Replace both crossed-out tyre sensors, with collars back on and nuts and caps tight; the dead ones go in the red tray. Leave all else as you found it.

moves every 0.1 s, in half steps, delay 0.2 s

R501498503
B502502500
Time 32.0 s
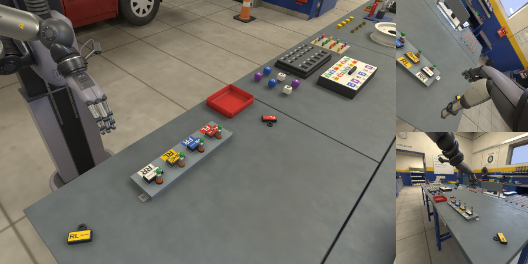C542 R444613378500600500570500428080t513490603i518589604m503590605r489590602e353560405

B508509501
R503500502 B516518502
B524527503
B531534504
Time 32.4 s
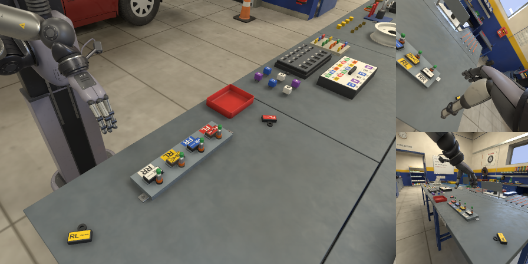C542 R451613379501600500570500429080t513490603i518589604m503590605r489590602e358559405

B536540504
B540544504
B542547505
B543548505
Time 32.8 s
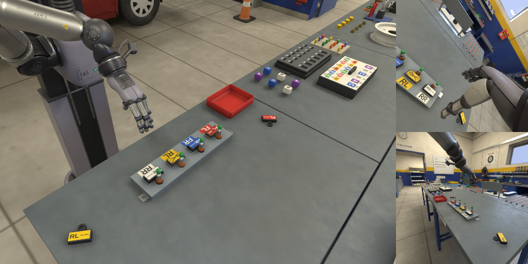C542 R477613381500600500571500430080t513490603i518589604m503590605r489590602e382559406

B543548505
B542546505
B538542505
B533536504
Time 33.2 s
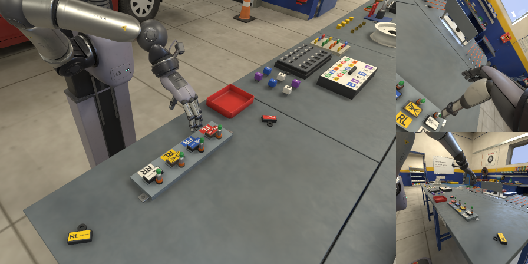C542 R507613384500600500572500431080t513490603i518589604m503590605r489590602e411560407

B526529503
B519522502
B512514502
hold
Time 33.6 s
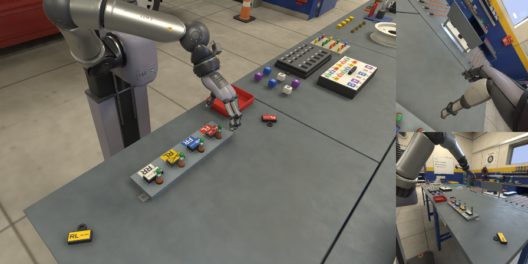C542 R524613386500600500573500431080t513490603i518589604m503590605r489590602e430559409

hold
hold
hold
hold
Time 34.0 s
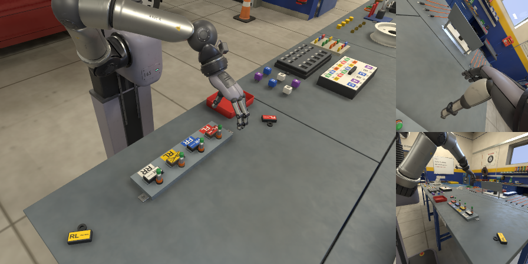C542 R524613386500600500573500431080t513490603i518589604m503590605r489590602e432559409

hold
hold
hold
hold
Rr500498500
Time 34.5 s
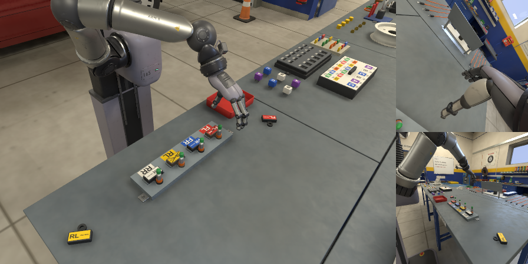C542 R524613386500600500573500431080t513490603i518589604m503590605r489590602e432560409

Ri501500500m501500500r500479500
Ri502500500r501454487
Rm502500500r502450465
Rr502466454
Rr501489468
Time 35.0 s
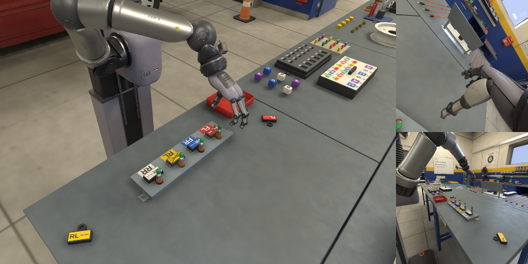C542 R524613386500600500573500431080t513490603i520589604m505590605r491539580e432560409

Rr501498485
hold
Rr500500498
R501500506r500500499
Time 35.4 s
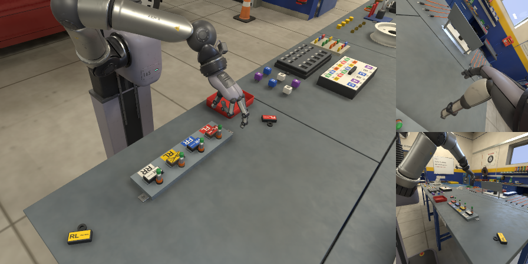C542 R524613386500600500573500431080t513489603i520589604m505590605r492534557e432560409

R505500511504498498500
R508500520509496497500
R514500529515494493500e500500500
R519498540521492490500e502498501
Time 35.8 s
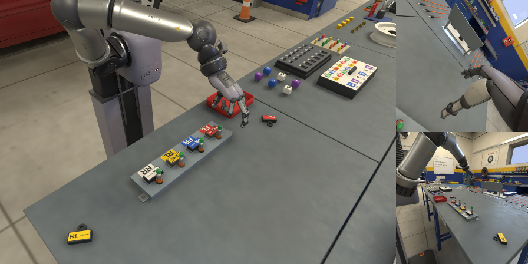C542 R525614387501600502573501432080t513489603i520589604m505590605r492534556e432560408

R524496550525490488500e503498502
R527494560530490484500e503500499
R531490568534488479500e503502499
R537482574537488477500e501502498
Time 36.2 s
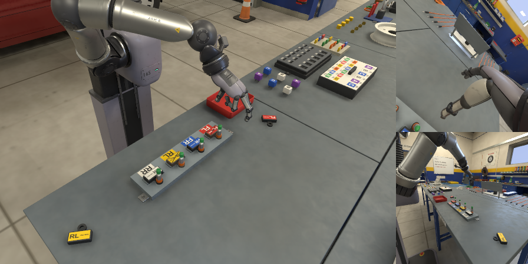C542 R529613397509598519578505437080t513489603i520589604m505590605r492534556e432560409

R539472578542490473500e504502498
R543462578546492471500e504502498
R546452578550494466500e504502498
R547442573550498462500e502504497
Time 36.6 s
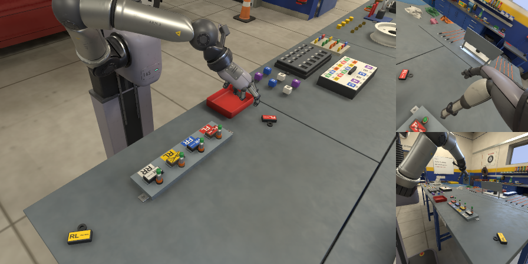C542 R536609409520589541582508443080t513489603i520589604m505590605r492534556e433560408

R547432566552504460500e502504497
R548424554554510460500e502504497
R546416539557516459500e504504498
R545414523557522459500e504504498
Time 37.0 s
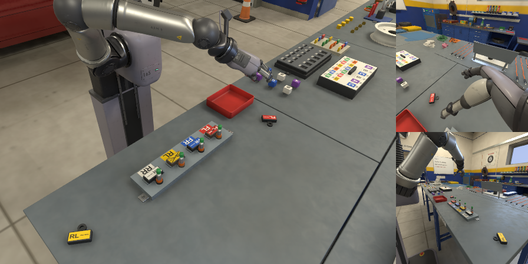C542 R545597422539565565583505445080t513489603i520589604m505590605r492534556e433560408

R542416507556530464500e502502497
R538424490556536468500e505502496
R534434472557542474500
R527450458557548481500
